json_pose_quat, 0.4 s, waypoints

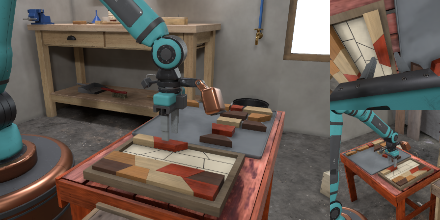R 665 102 618, 1 0 -100, 6 100 0, 51. Camera 939 -603 926, -36 88 -30, 93 38 -1
{"arm": {"position": [0.665, 0.102, 0.618], "rotation": [0.004, 0.028, 1.000, -0.002], "gripper": 0.051}}

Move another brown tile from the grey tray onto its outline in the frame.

{"arm": {"position": [0.768, 0.188, 0.631], "rotation": [-0.001, 0.029, 1.000, 0.000]}}
